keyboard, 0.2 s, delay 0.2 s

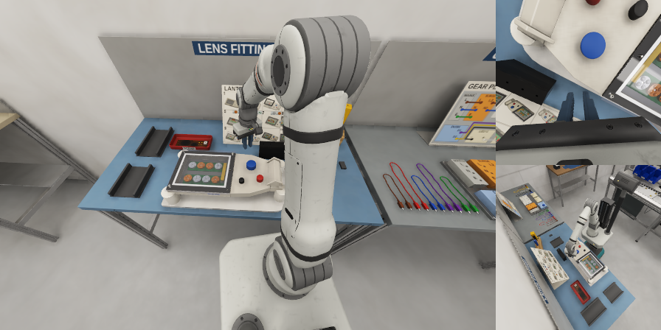R -2 517 534, -1 100 1, -86 0 -51, 16. Base. Head -8 51. Camera 641, 0 78 63, 100 0 0

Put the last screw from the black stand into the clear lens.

> d48 w14 e8
